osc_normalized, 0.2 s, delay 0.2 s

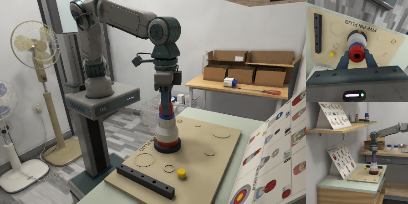R 652 -133 156, 0 0 -100, -47 88 0, 41. Camera 980 -554 394, -63 68 -38, 75 66 -6

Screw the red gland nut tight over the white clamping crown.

[-0.001, -0.002, 0.000, 0.000, 0.000, 0.000, -0.05]
